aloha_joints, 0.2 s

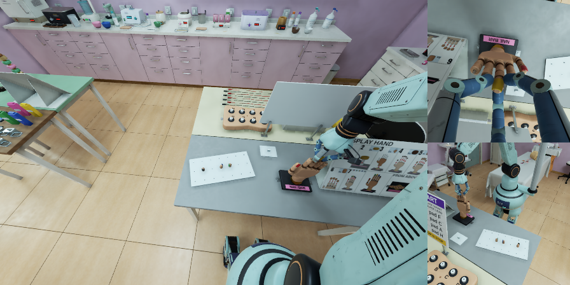R joints 25 13 111 1 50 -93, 378 -189 259, -3 -3 -100, 39 92 -4, 16, tips 0 -17 146, 15 8 146, -13 6 146. Torso joints 282. Base. Camera 45 216 763, 59 5 -81, 9 -100 0
[0.439, 0.227, 1.939, 0.021, 0.874, -1.615, 0.11, 0.000, -0.017, 0.146, 0.015, 0.008, 0.146, -0.013, 0.006, 0.146, 0.282, 0.000, 0.000, 0.000]

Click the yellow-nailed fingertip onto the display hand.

[0.439, 0.228, 1.940, 0.021, 0.873, -1.616, 0.14, 0.000, -0.020, 0.146, 0.016, 0.008, 0.146, -0.014, 0.007, 0.146, 0.282, 0.000, 0.000, 0.000]
